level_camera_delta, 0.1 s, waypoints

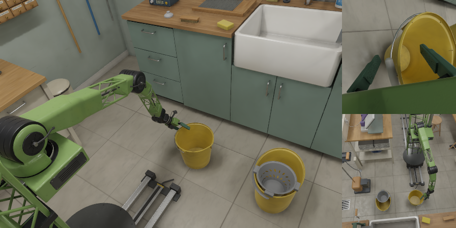R -109 1439 1328, 66 75 4, 68 -57 -46, 104. Base. Camera 1682, -10 69 72, 99 14 0

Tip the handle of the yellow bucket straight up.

R513496493499499500500
